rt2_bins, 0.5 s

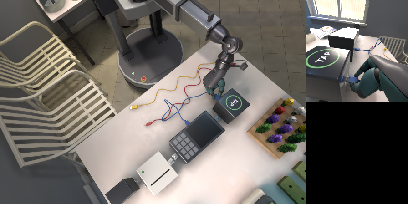R 773 8 48, 50 -1 -86, -5 -100 -1, 0, tips 16 32 122, 16 60 122, 7 32 70, -8 29 64, -17 31 56. Base. Camera 953 -325 906, -34 8 -94, 49 87 -10

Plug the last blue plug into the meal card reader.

0 129 128 128 128 128 128 254 129 134 126 129 122 125 128 128 128 128 128 128 128 128 128 128 128 128
